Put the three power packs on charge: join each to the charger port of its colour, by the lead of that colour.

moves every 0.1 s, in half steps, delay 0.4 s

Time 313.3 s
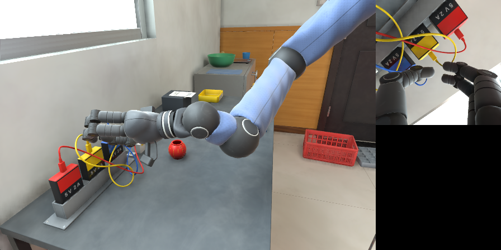C524 R441564378406522524467433434015t500480658i515518660m485518660e582537449

R492498501
hold
hold
R502498496
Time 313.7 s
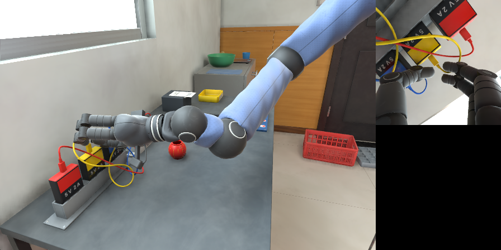C524 R436567380406522524467433434015t500480658i515518660m485518660e580537449

hold
hold
hold
hold
Rt500505500i500495500m500495500
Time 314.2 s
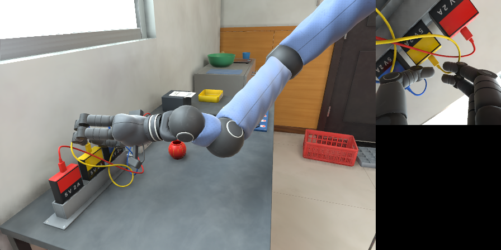C524 R435567380406522524467433434015t500481658i515518660m485518660e580536449

hold
Rt500505500i500495500m500495500
Rt500504500i500495500m500495500
Rt500503500i500495500m500495500
Rt500503500i500495500m500495500
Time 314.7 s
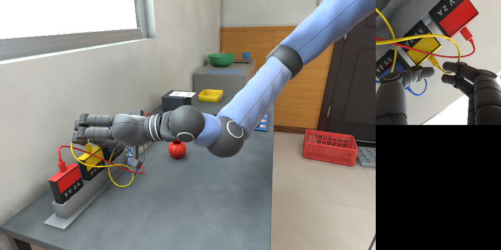C524 R435567380406522524467433433013t500481659i515517660m485517660e580536449

Rt500504500i500495500m500494500
Rt500504500i500500499m500494500
Rt500505500
Rt500505499
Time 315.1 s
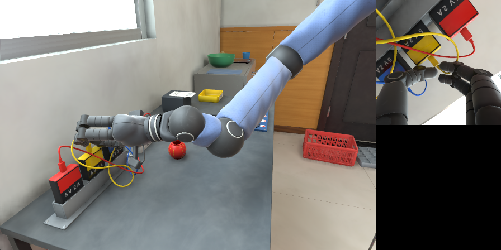C524 R435567380406522524467433434001t500487659i515511660m485510660e580536449

Rt500505499m500498499
Rt500504497i500495498m500494497
Rt500512491i500488494m500488492
Rt500519485i500482490m500482488
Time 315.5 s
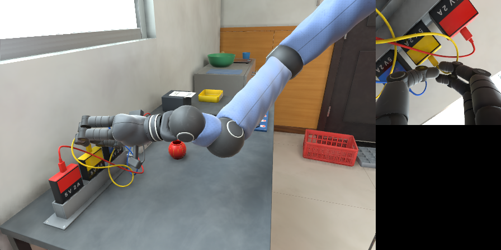C524 R435567380406522524467433434000t500491659i515510660m485505661e580536449

Rt500515489i500486492m500486491
Rt500512492i500489494m500490494
Rt500508495i500491496m500493496
Rt500506496i500493497m500494497
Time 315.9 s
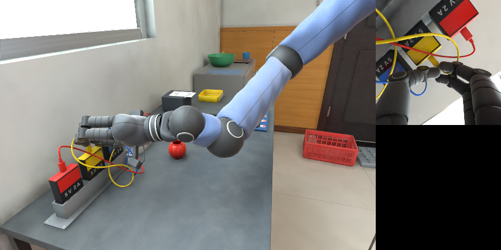C524 R435567380406522524467433434000t500494658i515509660m485503660e580536449

Rt500504497i500495498m500496498
Rt500502499i500497499m500498499
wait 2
R500502498
R500506498
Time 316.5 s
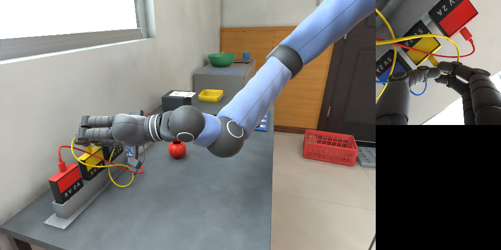C524 R435567380406522524467433434000t500493658i515509660m485502660e580536449

R500508498
R500510498
R500512498
R500514498
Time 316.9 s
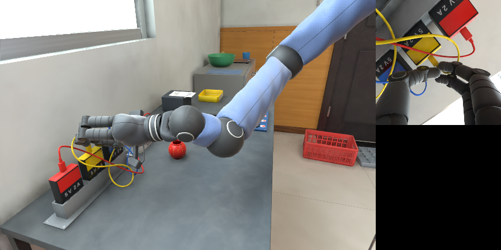C524 R435567380406522524467433434000t500493658i515509660m485503660e580536449

Rt500501499m500496498
Rt500501499i500495498
Rt500502499
Rt500502498i500494498m500495497
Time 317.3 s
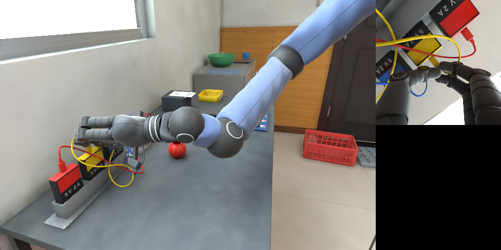C524 R435568380405522524467433434000t500494658i515510661m485504661e580536449

hold
R500512496
Rt500503498i500493497m500494497
hold
Rt500504497i500492497m500493496
hold
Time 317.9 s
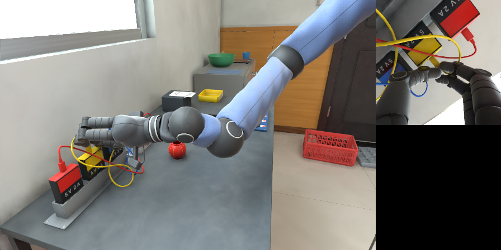C524 R435568380406522524467432434000t500495657i515511660m485504660e580536449

hold
R502506496t500506496i500491496m500492496
R502502496
R500498496
R500494496t500507496i500490496m500491496
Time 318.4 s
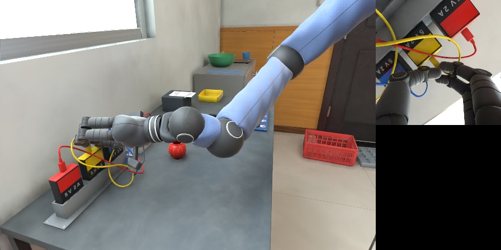C524 R435568380406522524467432434000t500495657i515511660m485503660e580536449

R502490496t500505497i500492497m500493497
R502490496t500503498i500494498m500496498
Rt500501499i500497498m500498498
hold
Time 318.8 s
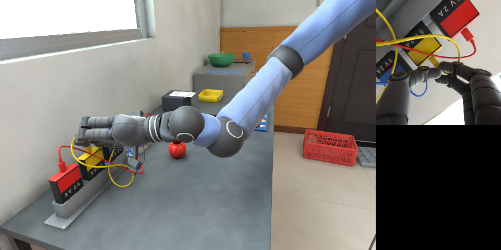C524 R435567380406523524467433434000t500495657i515510660m485503660e580536449

R500498496
R500502498i500498499m500497499
R502502498
R502502498
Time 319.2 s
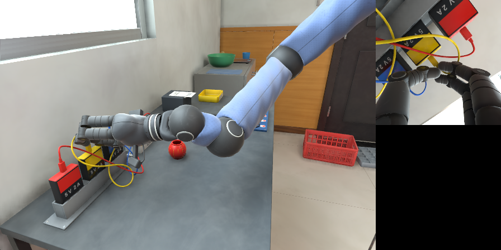C524 R435567380406522524467433434000t500493658i515509660m485503660e580536449

hold
hold
Rm500498498
Rt500498500i500501500m500502499
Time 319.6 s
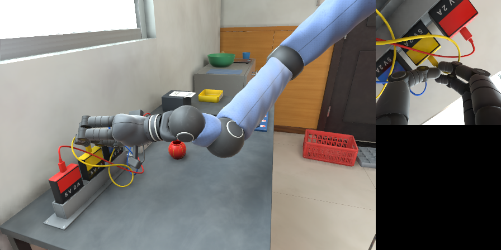C524 R435567380406522524467433434000t500493658i515508660m485503660e580536449

Rt500491501i500507501m500510500
Rt500487501i500510500m500514500
Rt500488502i500509501m500513501
Rt500493500i500505500
Rt500495500m500503500
hold
Rt500497501
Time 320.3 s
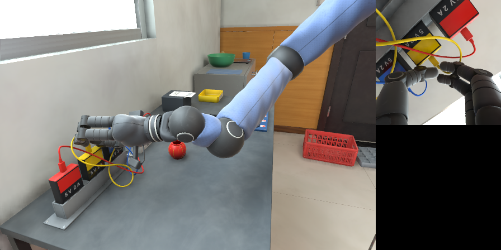C524 R435567380406522524467433434004t500486658i515514660m485511660e580537449

hold
hold
R513488494t500494501i500505500m500506500
R528476489t500484500i500514500m500514500e503496508
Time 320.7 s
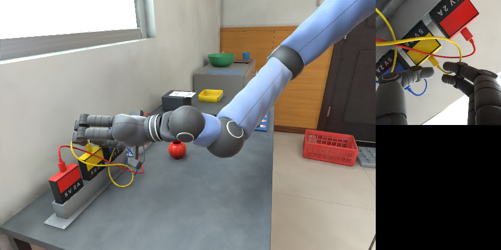C524 R435567380406522524467433433017t500479658i515519660m485518660e580536449

R540462489t500486500m500514500e505494511
R548444486500500498500t500493500i500509500m500509500e508494515
R550422484491496491500e512480538
R548406484484490482500t500502500e515464560
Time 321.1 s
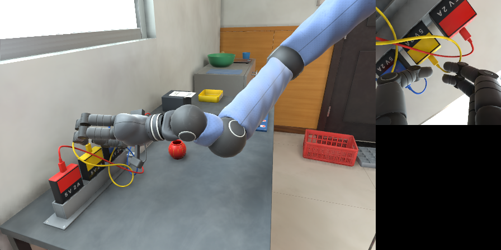C524 R437566379406523524467433434024t500475659i515521660m485521660e580537449

R553418482483490476500e519464559
R561444477485492474500
R563456475489492472500
R551466480494496479500
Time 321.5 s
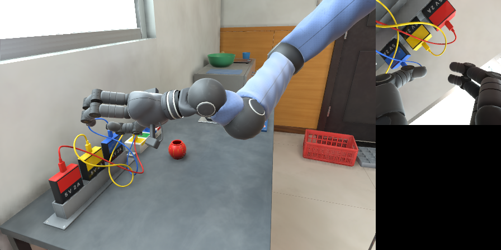C524 R447552376406528520465431436046t500464659i515533660m485533660e582534454

R536480488499500490500
R524488487501502494500
R522490487501502494500
R522490485501502492500
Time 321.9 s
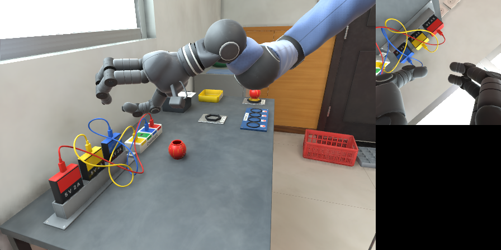C524 R460541372413547511456433440045t500466659i515533660m485533660e587530463

R524492487503502492500e450452510
R524490485503502494500
R524490485503502494500
R524490487503502492500
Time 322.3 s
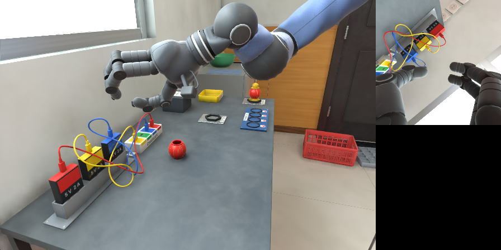C524 R465539371415552512452435441045t500466659i515533660m485533660e581524465

R526488487503502492500
R530488482503502494500e461436507
R530486484504504497500e460426501
R530488482505504495500e466444500
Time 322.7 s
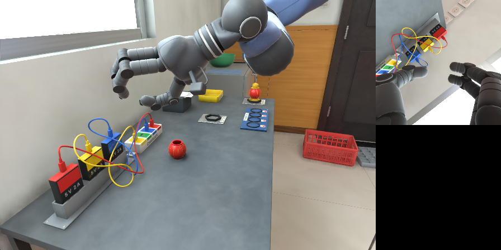C524 R469537369417554514449438440045t500466659i515533660m485533660e565505470

R530488482505504495500e481470494
R532490484e489484495
R530490486502504496500e487484494
R528492485
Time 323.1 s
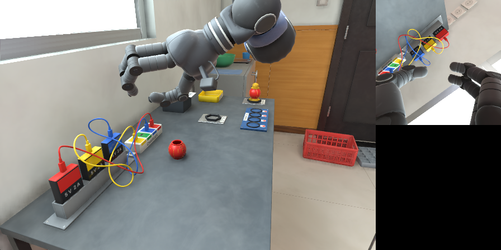C524 R474535368419556517446441440045t500466659i515533660m485533660e552482472

R520492488502502498500
hold
hold
hold
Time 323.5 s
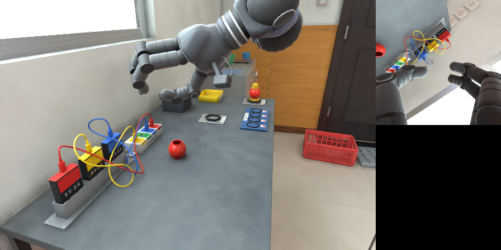C524 R480533365421557521444443440045t500466659i515533660m485533660e545470470

hold
hold
hold
hold
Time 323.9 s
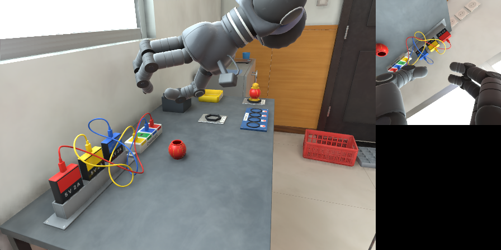C524 R482533364421558522443444440045t500466659i515533660m485533660e543468468

hold
hold
hold
hold
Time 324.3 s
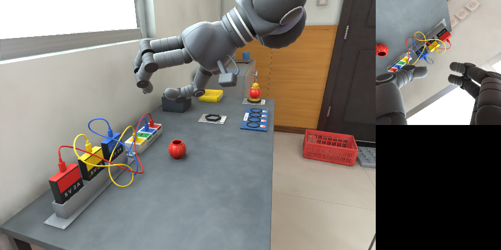C524 R482533364421558522443444440045t500466659i515533660m485533660e543468468

hold
hold
hold
hold
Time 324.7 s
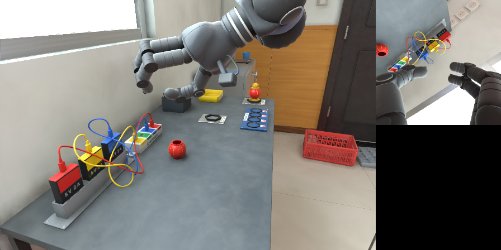C524 R482533364421558522443444440045t500466659i515533660m485533660e543468468

done
